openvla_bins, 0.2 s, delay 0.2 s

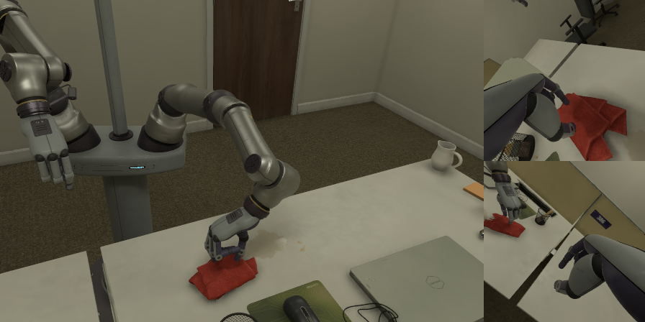R -401 44 869, -4 85 53, 53 46 -71, 7, tips 16 30 137, 24 72 138, 6 37 98, -11 30 88. L -39 240 963, -4 91 42, 97 -7 24, 18, tips 17 -23 137, 25 -79 138, 6 -36 98, -11 -31 88. Camera 778, 4 -85 -53

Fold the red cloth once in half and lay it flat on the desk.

128 128 128 128 128 128 18 128 128 128 128 128 128 128 128 128 128 128 128 137 126 131 133 101 117 43 128 128 128 128 128 128 128 128 128 128 128 128
